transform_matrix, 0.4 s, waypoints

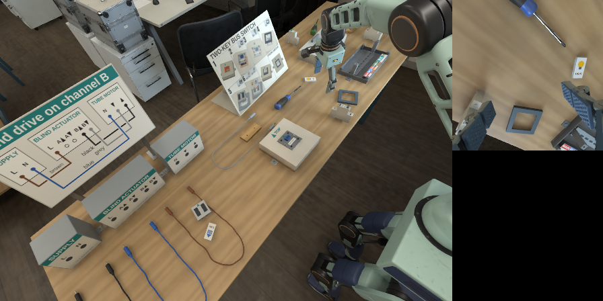R 544 -358 125, 0 -25 -97, 82 -55 14, 104. Base. Camera 284 413 743, 45 -34 -83, -72 -68 -12
matrix: 0.570 0.822 0.004 0.544 0.797 -0.551 -0.247 -0.358 -0.200 0.144 -0.969 0.125; gripper: 0.104
base: 0.000 0.000 0.000

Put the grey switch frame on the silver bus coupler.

matrix: 0.870 0.494 -0.001 0.464 0.493 -0.869 -0.049 -0.437 -0.025 0.043 -0.999 0.121
base: -0.001 0.000 0.000
